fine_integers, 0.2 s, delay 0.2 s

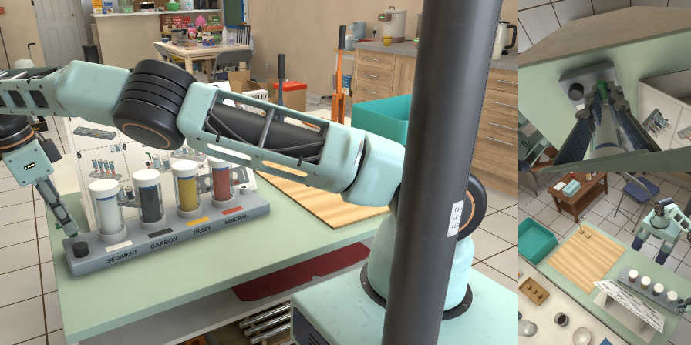R 515 414 76, 2 -26 -96, 100 6 1, 11. Base. Camera -299 415 483, 81 -43 -39, -47 -88 -2
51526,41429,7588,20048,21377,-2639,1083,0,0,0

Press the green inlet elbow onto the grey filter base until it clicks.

51656,41184,6386,20135,21350,-2806,0,-2,-5,-2
